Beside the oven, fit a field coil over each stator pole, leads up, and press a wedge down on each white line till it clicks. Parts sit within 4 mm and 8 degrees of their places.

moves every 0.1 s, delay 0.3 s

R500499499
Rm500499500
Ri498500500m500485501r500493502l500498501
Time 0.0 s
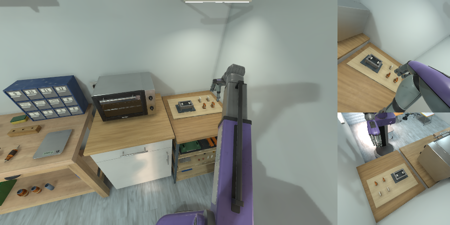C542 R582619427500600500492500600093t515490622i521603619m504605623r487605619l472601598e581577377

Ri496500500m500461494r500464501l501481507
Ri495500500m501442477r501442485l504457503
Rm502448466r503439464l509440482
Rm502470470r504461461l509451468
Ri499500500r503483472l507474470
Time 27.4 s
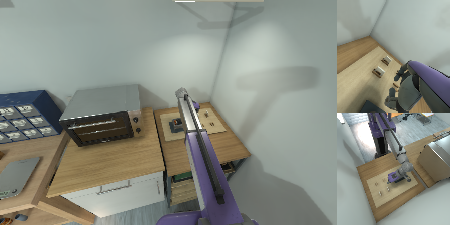C541 R556670446502600496598499517006t518530604i518566605m507535585r492530576l482532567e530620414

R512518508502500500500m500500501
R504512501
hold
R500500499500500500500
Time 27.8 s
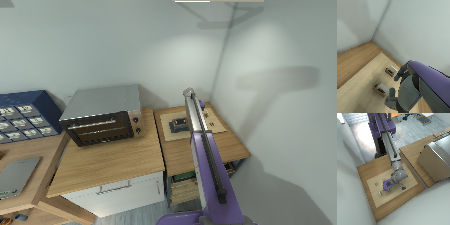C541 R566677455500600500598500520006t518530604i518566605m506536586r491531578l482532570e539626421

hold
hold
hold
hold
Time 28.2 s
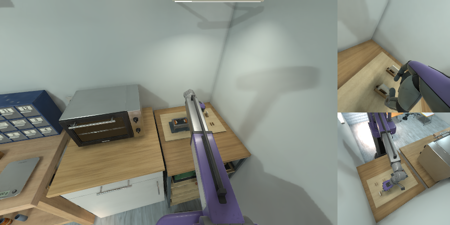C541 R566678455500600500598500520006t518530604i518566605m506536587r492531578l482532570e540627420

R500507499
R500515499
R500516499
R500512499
R500508499
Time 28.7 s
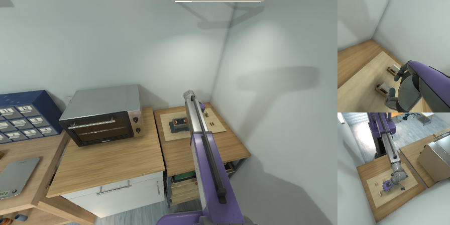C541 R566680455500600500598500519006t518530604i518566605m506536587r492531578l482532570e540628421

R501504499
R501501499
hold
hold
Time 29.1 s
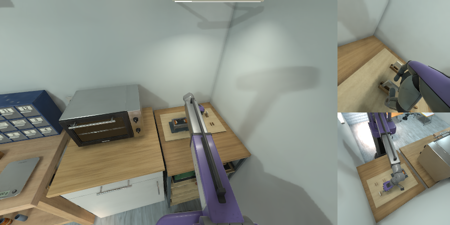C541 R566686455500600500598500520006t518530604i518566605m506536587r492531578l482532570e539634421

R500499500t500502500i500498500
Rt500505500i501495499
hold
Ri501495499
Ri500495499
Rt500501500i500495499
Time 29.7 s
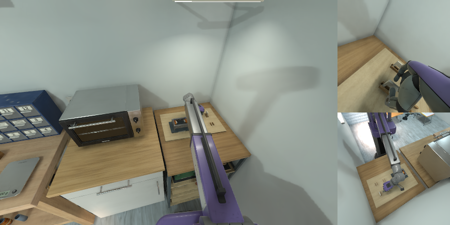C541 R566686455500600500598500520002t518533604i519563605m506536587r492531578l482532570e539634421

Rt499502500i500495499
Rt500503500i501495499
Rt500504500i501496499
Rt500501498i500498498
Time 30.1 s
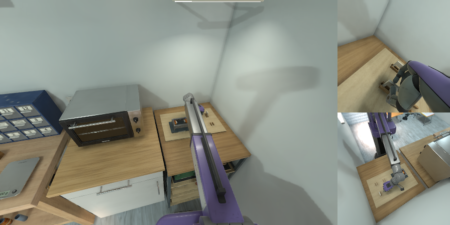C541 R566686455500600500598500520000t518535604i519558604m506536587r492531578l482532570e539634421

Rt501505496i501495496m500499497r500499496l501500498
Rt501509493i502491493m500498496l502499496
R501497499t501510494i502491494m500498496r500499496
R501487498t501511494i502490493m500498496r500499496l502499496
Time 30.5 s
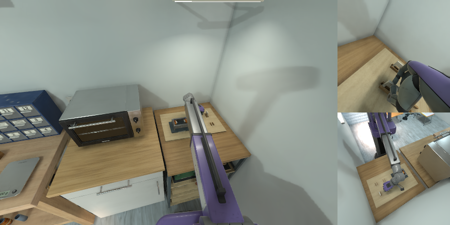C541 R566686455500600500598500519000t517537604i519555603m506536587r492531578l482532570e539634421

R500475498m500498496r500499496l501499496
R498463498m500499496r500499496l501499496
R493457496m501499496r500499496l501499496
R481462488500501501500m501499496r500499496l501500497
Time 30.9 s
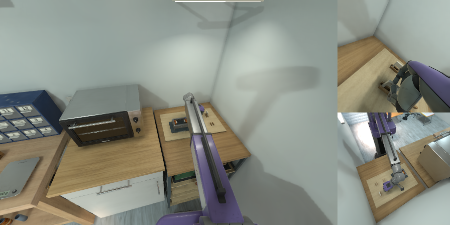C541 R566682455500600500598500519000t518538603i520554602m506534582r492530574l483531565e539629420

R468472481500502501500m500499496r500499496l501500497
R459483477499502501500m500499496r500499496
R455492475499502502500i502490494m500499496r500499496l500501498
R454496475500503502500
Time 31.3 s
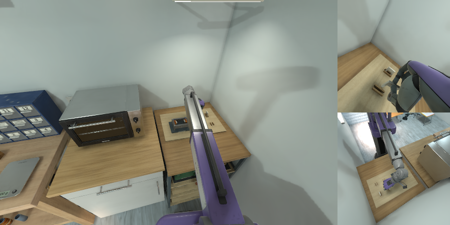C541 R560666452500600500598500519000t517539604i520554602m507532577r492529569l484530560e532616416

R454497474499503502500m500500497r500500497l500501499
R454497474499503502500
R455497474
R461501472499502501500m500501498r500501498
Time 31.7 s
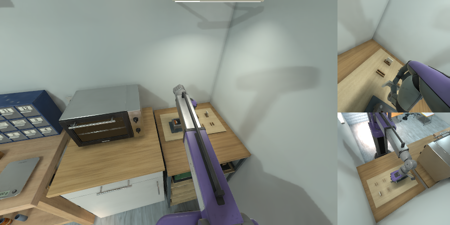C541 R540663441498600500599502515000t517538604i520554603m507531573r492528566l483531557e516613407

R468506471499502502500
R481511477
R492515486
R499511494
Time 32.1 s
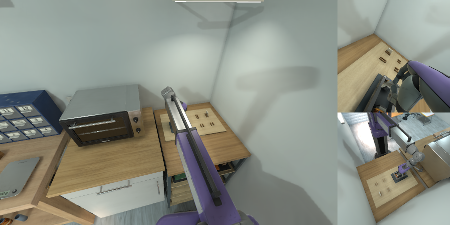C541 R522663430496600500599504512000t517538604i520553603m507532570r492528565l483531557e502613397

hold
hold
R501499499
hold
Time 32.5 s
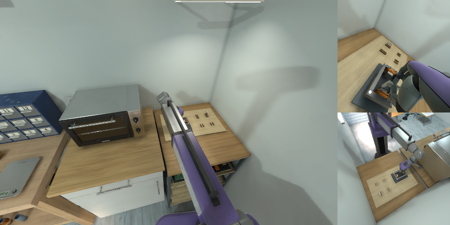C541 R518668425495600499599505511000t517538604i520553603m507532569r492529564l483531557e500617394

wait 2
R501500499
R501503499500501500500
R500504500500502500500
R500505500501502501500
R500505499
R501504499
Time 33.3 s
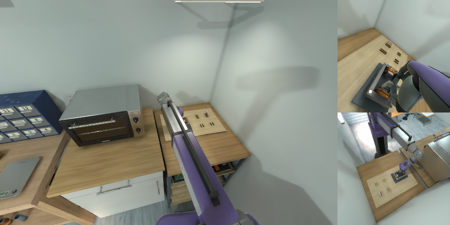C541 R518669425495600499599505510000t517538604i520553603m507532569r492529564l483531557e500618395

R500504500
R501504499
R501504499
R501505499
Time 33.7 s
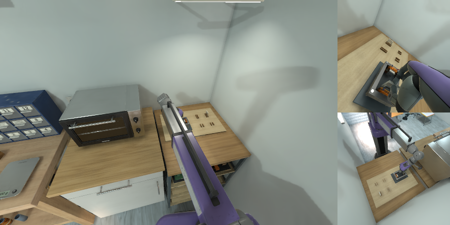C541 R517671425494600500599506509000t517538604i520553603m507532569r492529564l483531557e500620395

R501505499
R501505499
R501504499
R500504499
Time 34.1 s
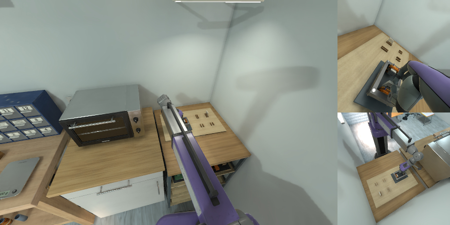C541 R517674425494600500599506509000t517538604i520553603m507532569r492529564l483531557e500622395

R500505499
R501504499
hold
hold
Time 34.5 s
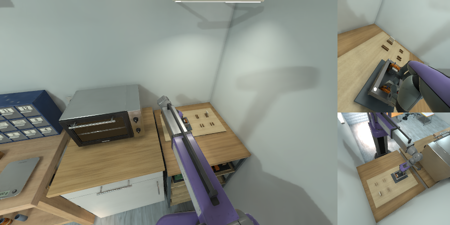C541 R517676425494600500599506509000t517538604i520553603m507532569r492529564l483531557e500624395

R501501500500501500500t503511493i502491494r499500498
R501504500
R501506499500501501500
R501507499
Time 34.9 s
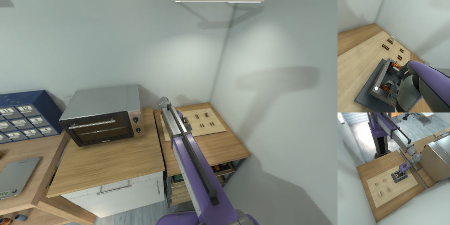C541 R517677425494600500599506509000t517538604i520554603m507532569r492529564l483531557e500625395

R501508500500500500500
R500509500
R500509500
Rt501510495i502490494
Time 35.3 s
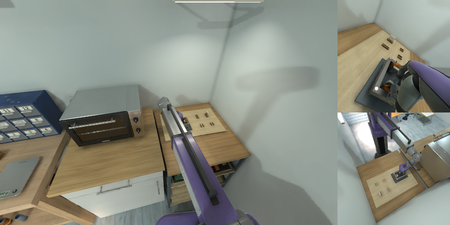C541 R517678425494600501600506507000t518539603i520554602m507532569r492529564l483531556e500626395

R501504500
R501500500
R501497500
R501496500
hold
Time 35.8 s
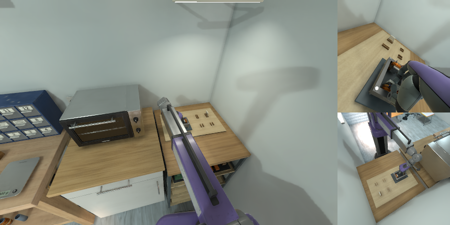C541 R517678426494600501600506508000t518539603i520554601m507532569r492529564l483531556e500626396

hold
R500497499t501508495i501492495r500500499
Rt500503498i500497498
R501496500t500499500i499500500r499500500
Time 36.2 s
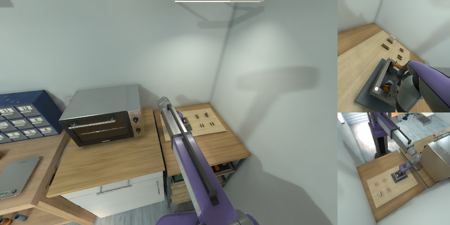C541 R517677425494600500600506507000t517539603i520554602m507532569r492529564l483531556e500625395

R501495500i498501500r499500500
R501486499t500499500r500500499
R504477500t500499500i500501500r500500499
R516476506t500496501i499502500
